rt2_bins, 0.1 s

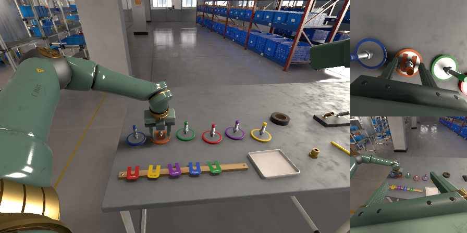R 438 54 449, 44 81 -38, 90 -41 15, 110. L 528 498 30, 16 21 -96, 79 -61 0, 55. Camera 179 63 479, 59 59 -55, 71 -71 0

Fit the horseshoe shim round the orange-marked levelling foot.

0 128 128 128 128 128 128 0 127 126 139 128 128 128 127
